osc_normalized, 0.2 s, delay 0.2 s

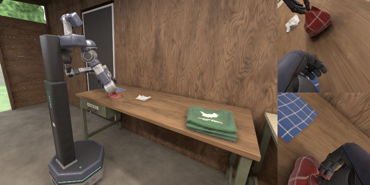R 415 -85 913, 0 0 -100, 100 1 0, 1, tips 15 41 122, 21 56 125, 5 57 124, -12 52 122, -27 55 109. L 457 194 874, 0 0 -100, 0 100 0, 52, tips 15 -14 124, 21 -80 125, 4 -81 125, -12 -81 121, -28 -83 109. Base. Camera -526 -1191 1243, 76 59 -26, 62 -78 2

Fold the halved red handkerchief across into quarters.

[0.002, 0.000, -0.005, 0.000, 0.000, 0.000, 1.00, 0.000, 0.000, 0.000, 0.000, 0.000, 0.000, 0.000, 0.000, 0.000, 0.000, 0.000, 0.000, 0.000, 0.000, 0.000, 0.000, 0.000, 0.000, 0.000, 0.000, 0.000, -0.07, 0.000, 0.000, 0.000, 0.000, 0.000, 0.000, 0.000, 0.000, 0.000, 0.000, 0.000, 0.000, 0.000, 0.000, 0.000, 0.000, 0.000, 0.000]
